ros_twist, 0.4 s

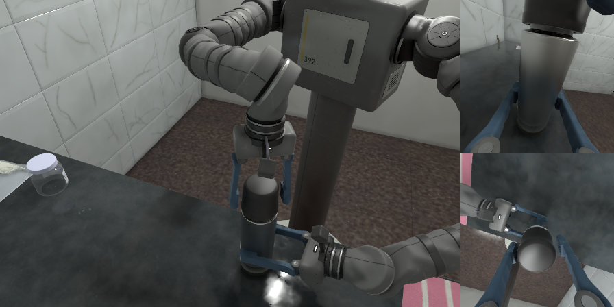R 536 121 230, 0 0 -100, 76 -65 0, 87. L 537 117 82, 27 -94 -22, -96 -28 0, 72. Camera 893 377 694, -57 -53 -63, -68 73 -1

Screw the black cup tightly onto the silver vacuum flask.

right_twist: {linear: {x: 0.001, y: 0.001, z: 0.001}, angular: {x: 0.00, y: 0.00, z: 1.62}}
right_gripper: {position: 0.087}
left_twist: {linear: {x: 0.000, y: 0.000, z: 0.000}, angular: {x: 0.00, y: 0.00, z: 0.00}}
left_gripper: {position: 0.062}
